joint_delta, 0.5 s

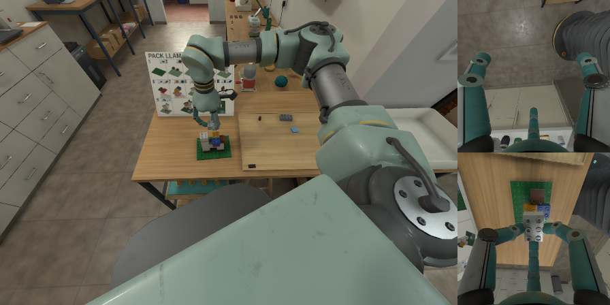R joints 96 35 -97 103 -119 104 84, 494 -156 1012, 0 -1 -100, -65 76 0, 27, tips 0 -24 146, 21 11 146, -14 8 144. L joints 17 110 1 121 -103 116 -100, 291 449 1166, 0 0 -100, 0 -100 0, 142, tips 0 82 147, 71 -41 147, -71 -41 147. Torso joints 414. Base. Head -27 56. Camera 88 -31 1437, 50 -25 -83, -45 -89 0

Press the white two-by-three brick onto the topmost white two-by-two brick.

R467428504451483485547485t500518492i481482487m515492492 L501500501502501501501500 B500500500
